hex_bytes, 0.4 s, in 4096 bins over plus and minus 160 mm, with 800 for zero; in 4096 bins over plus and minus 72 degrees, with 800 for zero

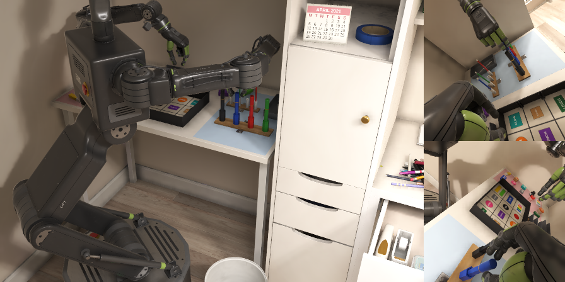R 92 863 1646, -1 100 -1, -93 0 36, 25, tips 15 27 125, 24 66 126, 7 67 125, -10 40 66, -21 40 58. L -134 813 1812, 0 100 -1, -97 1 26, 7, tips 15 -31 125, 15 -63 125, 6 -43 75, -10 -40 66, -22 -39 60. Base. Camera 1006, 0 55 84, 100 0 0

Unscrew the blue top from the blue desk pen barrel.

7F280A801800800800BE58008008008008008008008008008008008008067F2815800800800800800800EB8800800800800800800800800800800800800800800800800800800
